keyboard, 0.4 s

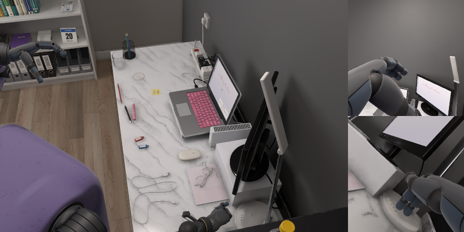R 202 1213 597, 49 84 25, 74 -55 39, 0, tips 45 85 67, 26 41 107, 7 41 107. L -362 595 768, 75 60 -29, -58 37 -73, 83, tips 17 11 104, 26 -92 107, 7 -92 107. Camera 1286, 0 73 69, 100 0 0

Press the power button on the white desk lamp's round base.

R> d67 f21 w35 i1 e3 l4
